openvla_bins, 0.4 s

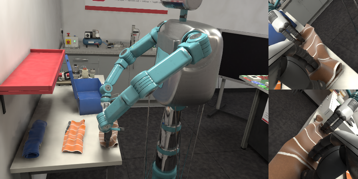R -167 218 1445, -7 93 36, 9 36 -93, 35, tips 15 21 124, 21 71 126, 4 72 126. L -147 287 1275, -6 92 38, 10 38 -92, 34, tips 15 -22 124, 21 -69 126, 3 -71 126. Base. Camera 768, 6 -93 -37

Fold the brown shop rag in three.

128 127 129 128 128 128 114 128 128 128 128 127 128 128 129 128 128 129 126 128 128 128 113 128 128 128 128 128 128 128 128 128 128 128 128
